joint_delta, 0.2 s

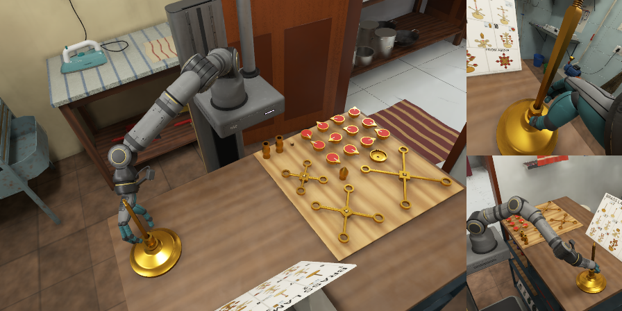R joints 32 61 -45 72 96 49 -47, 461 -461 103, 39 27 -88, 57 -82 0, 40, tips 12 13 104, 18 66 105, 4 67 106. Torso joints 593. Base. Camera 1013 -363 830, -66 24 -71, 44 89 -12

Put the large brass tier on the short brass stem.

R520435488578476573408513t500493500i500507500m500506500 B500500500
